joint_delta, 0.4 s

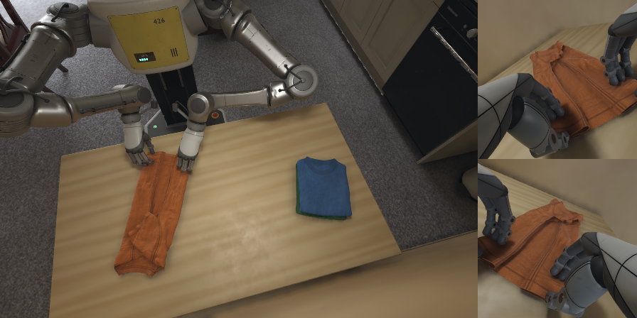R joints 98 37 -111 142 -142 90 -24, 422 -109 19, 14 16 -98, 95 -29 9, 28, tips 15 30 133, 25 73 135, 7 75 135, -11 73 131. L joints 62 49 -92 139 14 -69 98, 469 15 18, 0 -21 -98, -91 40 -9, 27, tips 16 -31 133, 25 -73 135, 6 -76 135, -11 -74 131. Torso joints 576. Base. Camera 926 111 871, -44 11 -89, 23 97 0

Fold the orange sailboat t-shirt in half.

R496492498499493516507472t501517495i499489497m500492498r500495500 L491496498498476492504473t501484496i499510499m500508499r500505500
